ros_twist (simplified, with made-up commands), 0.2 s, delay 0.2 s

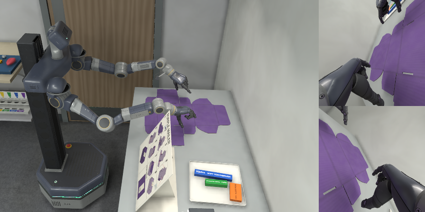R 814 -208 881, 49 -9 -87, 78 50 38, 55, tips 15 -2 124, 16 94 125, 6 43 75, -10 40 66, -22 39 60. L 801 118 879, 43 8 -90, -68 68 -27, 72, tips 15 12 123, 15 -105 124, 6 -43 75, -10 -40 66, -21 -39 59. Base. Camera 611 -1575 2001, 2 80 -60, 100 1 4

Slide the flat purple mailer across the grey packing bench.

right_twist: {linear: {x: 0.029, y: -0.028, z: -0.085}, angular: {x: 0.02, y: -0.11, z: -0.09}}
right_gripper: {position: 0.051}
right_thumb: {thumb_x: 0.000, thumb_y: -0.036, thumb_z: -0.004}
right_index: {index_x: -0.005, index_y: 0.046, index_z: -0.003}
right_middle: {middle_x: 0.000, middle_y: 0.000, middle_z: 0.005}
right_ring: {ring_x: 0.000, ring_y: 0.000, ring_z: 0.010}
right_little: {little_x: 0.000, little_y: 0.000, little_z: 0.010}
left_twist: {linear: {x: 0.039, y: 0.018, z: -0.086}, angular: {x: -0.07, y: -0.15, z: 0.14}}
left_gripper: {position: 0.072}
left_thumb: {thumb_x: 0.000, thumb_y: 0.000, thumb_z: 0.000}
left_index: {index_x: 0.000, index_y: 0.000, index_z: 0.000}
left_middle: {middle_x: 0.000, middle_y: 0.000, middle_z: 0.000}
left_ring: {ring_x: 0.000, ring_y: 0.000, ring_z: 0.000}
left_little: {little_x: 0.000, little_y: 0.000, little_z: 0.000}
cmd_vel: {linear: {x: 0.000, y: 0.000}, angular: {z: 0.00}}
